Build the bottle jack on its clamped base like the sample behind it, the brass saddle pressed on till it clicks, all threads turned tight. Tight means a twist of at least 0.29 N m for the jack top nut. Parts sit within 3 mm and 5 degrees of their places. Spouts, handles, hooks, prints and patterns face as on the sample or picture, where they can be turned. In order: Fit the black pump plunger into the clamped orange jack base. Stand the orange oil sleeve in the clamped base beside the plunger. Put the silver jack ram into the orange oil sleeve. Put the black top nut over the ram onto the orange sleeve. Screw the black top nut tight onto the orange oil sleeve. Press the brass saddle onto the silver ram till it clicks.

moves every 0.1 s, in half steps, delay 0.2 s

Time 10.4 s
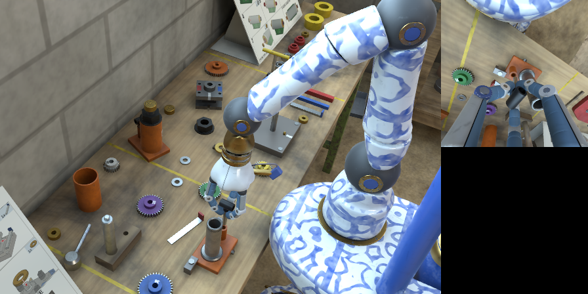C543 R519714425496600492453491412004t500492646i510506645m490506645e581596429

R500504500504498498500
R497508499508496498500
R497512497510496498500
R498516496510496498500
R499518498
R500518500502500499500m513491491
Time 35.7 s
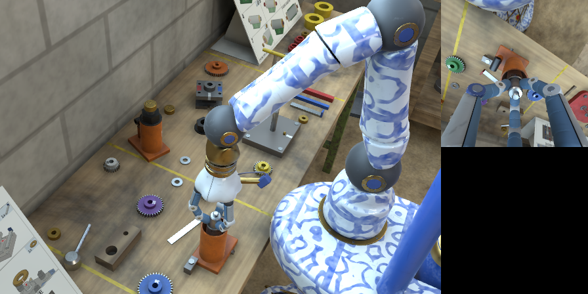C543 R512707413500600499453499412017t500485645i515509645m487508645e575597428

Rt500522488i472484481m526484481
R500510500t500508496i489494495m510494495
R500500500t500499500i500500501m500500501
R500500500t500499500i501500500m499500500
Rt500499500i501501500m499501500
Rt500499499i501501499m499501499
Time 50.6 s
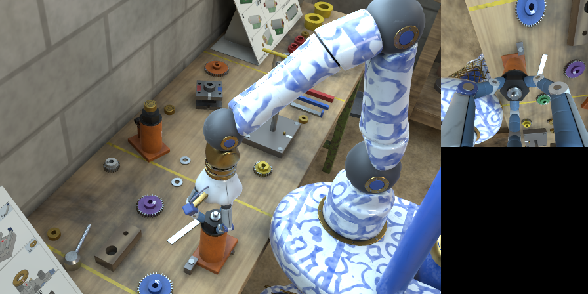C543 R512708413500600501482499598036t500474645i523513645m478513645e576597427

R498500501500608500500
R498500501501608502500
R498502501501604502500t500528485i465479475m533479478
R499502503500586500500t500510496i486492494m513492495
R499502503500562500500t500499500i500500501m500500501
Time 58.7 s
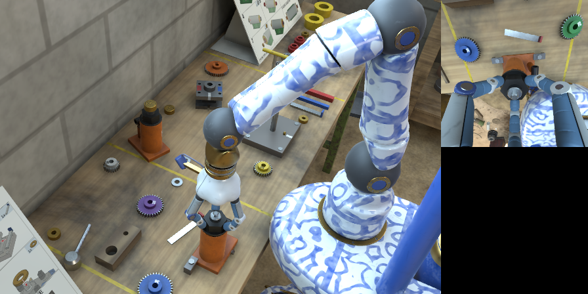C543 R512707413500600501590499545046t500469645i527515646m473516646e576597426

hold
hold
R500500500500478500500
R500500500500452500500
R500500500500426500500
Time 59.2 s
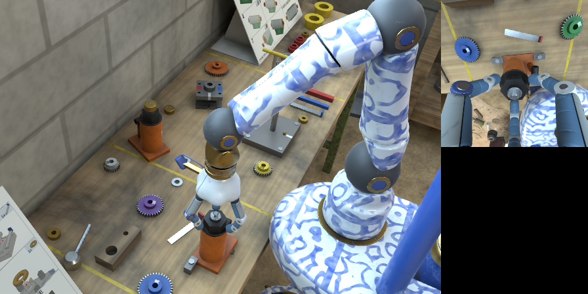C543 R512707413500600501583499555056t500464646i531518646m469518646e576597426

R500500500500406500500
R501500502500396500500
R501500502499394498500
R500500500501396497500
R500500500500396500500
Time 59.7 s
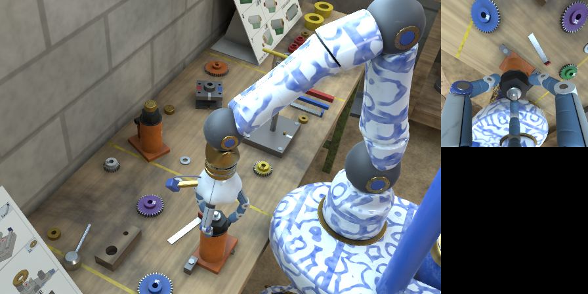C543 R512707413501600502507498600056t500464646i531518646m469518646e576597427

R500498500500394500500
R500498500499394498500
R498500501499394498500
R500500500499394498500
R502498499500394500500
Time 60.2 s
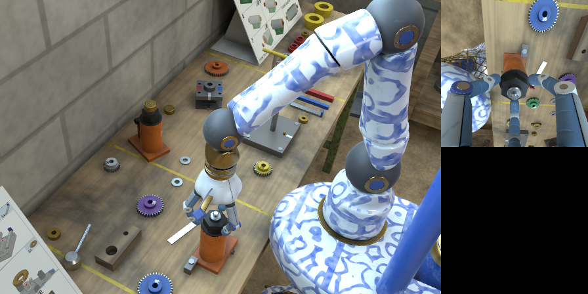C543 R512707413501600502419499559056t500464646i531518646m469518646e576597427

R500500500500396500500
R500500500499396498500
R500500500499394498500
R500498500500394500500
R501498502500394500500
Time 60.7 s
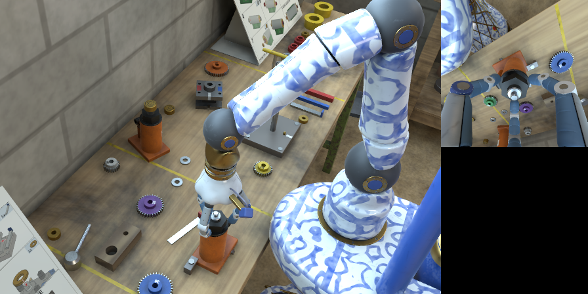C543 R512707413500600502407501463056t500464646i531518646m469518646e576597427

R501500502501396497500
R500500500501396497500
R500500500500394500500
R500500500500394500500
R500500500499396498500
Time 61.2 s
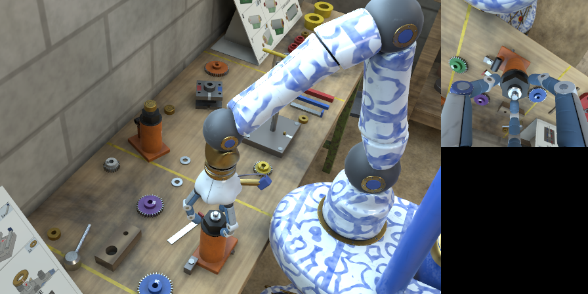C543 R512707413500600502481502402056t500464646i531518646m469518646e576597428

R500500500499394498500
R500498500500394500500
R500498500500398500500
R500500500500418500500
R500500500500440500500t500502500i499499500m502499500
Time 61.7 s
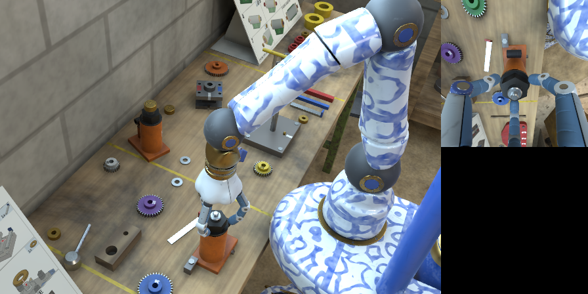C543 R512707413500600502565501424056t500464646i531518646m469518646e576597428

R500498500500464500500t500508500i494496500m507496500
R500498500500482500500t500511500i491494500m510494500
Rt500504499i496497499m505497499
Rt500516494i480488491m521488491
Rt500530484i464480476m536480475
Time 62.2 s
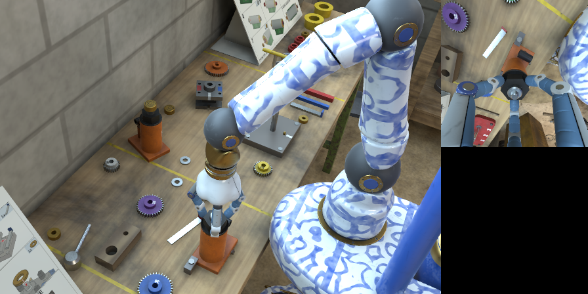C543 R512707413500600502586501448039t500473646i524514645m476514646e576597428

Rt500538476i456475463m544475462
R500500500500504500500
R500498500500522500500t500536477i458476464m542475463
R500498500500546500500m542475464
R500498500500574500500
R500498500500596500500
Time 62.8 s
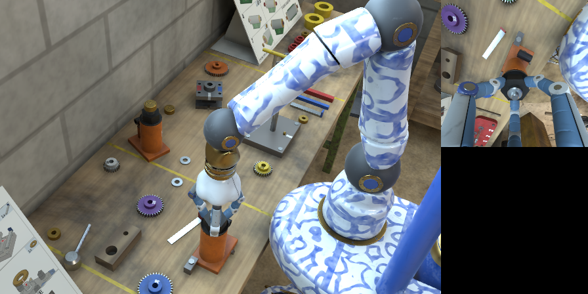C543 R512707413500600502575501434036t500475645i523513645m478514645e576597428

R502498499501604502500
R502498499501606502500
R500498500500608500500
R500498500500608500500
R500498500501606502500
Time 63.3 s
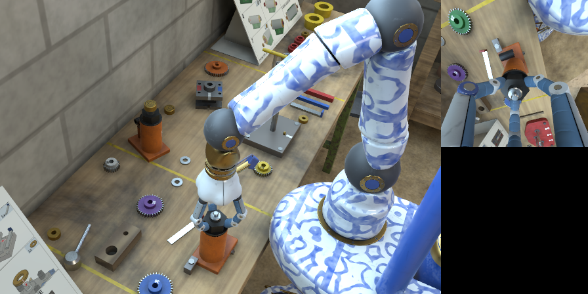C543 R512707413500600502499502400036t500475645i523513645m478514645e576597428

R499498498501606502500
R499498498501606502500
R499498498501608502500
R498498501501606502500
R498498501500608500500
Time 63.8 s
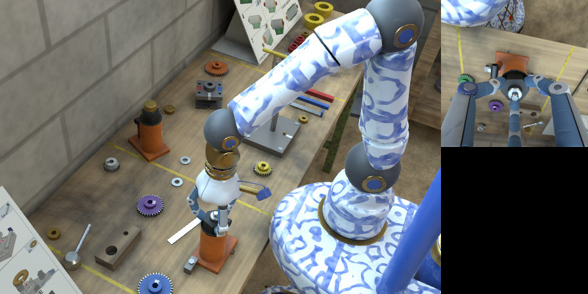C543 R512707413500600502410501457036t500475645i523513645m477513645e576597427

R498498501500606500500
R498498501501606502500
R498498501501608502500
R498498501501608502500i457476464m542474463
R498498501501606502500
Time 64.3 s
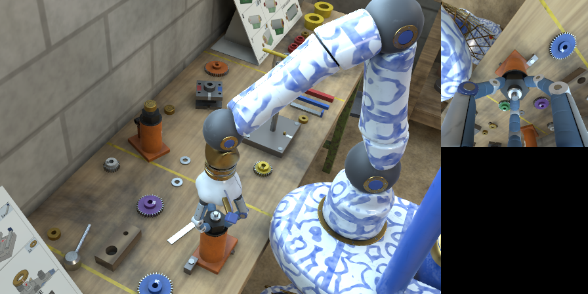C543 R512707413501600502411500546036t500475645i523513645m477514645e576597427

R498498501501606502500
R499498503500606500500
R499498503500606500500
R499498503503606501500
R499498503503606501500
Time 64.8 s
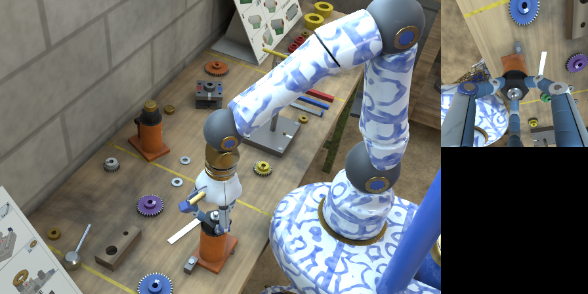C543 R512708413501600501492499600036t500475645i523513645m477513645e576597427

R501498502501606502500
R501498502501604502500t500528485i465480476m535479475
R501498502500584500500t500510496i487492494m514492494
R501498502500560500500t500499500i500500501m500500501
R501500502500532500500t500499500i501501500m499500500
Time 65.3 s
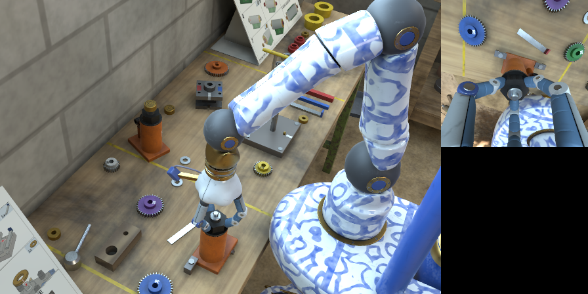C543 R512708413500600502579499562036t500475645i523513645m477513645e576597426

R500500500500510500500t500499500m499500500
Rt500499499i501501499m499501499
Rt500495500i504503500m495503500
Rt500493501i506504501m494503500
hold
